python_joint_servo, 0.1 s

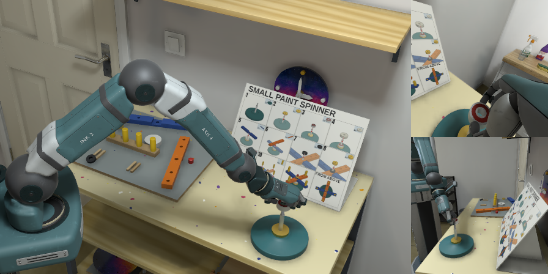R joints 3 44 101 -9 36, 705 3 132, 22 34 -91, 86 -51 1, 23, tips 15 20 108, 17 70 108, 6 45 62. Torso joints 741. Camera 171 -995 1135, 23 78 -57, 96 -27 2
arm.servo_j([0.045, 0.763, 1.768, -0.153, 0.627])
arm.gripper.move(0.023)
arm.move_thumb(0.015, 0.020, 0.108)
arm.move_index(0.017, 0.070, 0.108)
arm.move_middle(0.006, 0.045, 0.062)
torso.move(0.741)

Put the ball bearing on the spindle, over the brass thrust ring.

arm.servo_j([0.045, 0.792, 1.762, -0.176, 0.626])
arm.gripper.move(0.007)
arm.move_thumb(0.015, 0.024, 0.106)
arm.move_index(0.018, 0.062, 0.104)
arm.move_middle(0.006, 0.045, 0.063)
